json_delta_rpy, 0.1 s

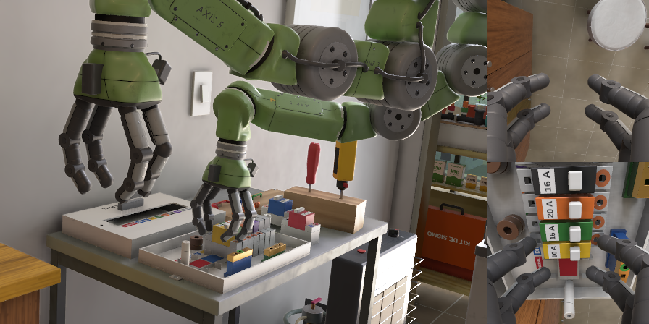R 422 154 906, 0 11 -99, -100 0 0, 62, tips 18 -40 147, 18 38 146, -18 27 145, -18 -27 145. L 206 643 1125, 0 0 -100, -99 -11 0, 39, tips 18 28 146, 18 -27 146, -18 -27 146, -18 28 147. Base. Camera -324 1145 1313, 57 -80 -21, -80 -59 8

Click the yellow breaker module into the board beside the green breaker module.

{"right": {"grip": 0.50, "middle": {"middle_x": 0.0, "middle_y": 1.9, "middle_z": 0.1}, "ring": {"ring_x": 0.0, "ring_y": -1.9, "ring_z": 0.0}}, "left": {"position": {"x": 0.3, "y": 0.1, "z": -0.1}, "grip": 0.30}}
